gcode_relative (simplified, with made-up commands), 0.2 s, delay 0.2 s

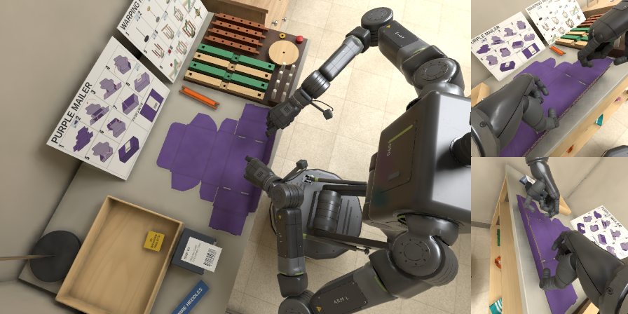R 376 -111 85, 13 17 -98, 60 77 21, 28, tips 16 17 107, 16 76 108, 6 43 74, -10 41 66, -22 39 59. L 400 43 86, 4 -29 -96, -93 34 -15, 18, tips 17 -23 106, 17 -70 107, 7 -44 74, -10 -41 66, -22 -39 60. Base. Camera 400 316 999, 9 -30 -95, -95 -30 0

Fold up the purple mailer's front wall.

T1 G91 G1 X-0.5 Y-0.1 Z0.2 A0.0 B0.0 C0.0 S28.3
T2 G91 G1 X-10.7 Y-1.3 Z-1.3 A-1.3 B0.4 C4.0 S18.6
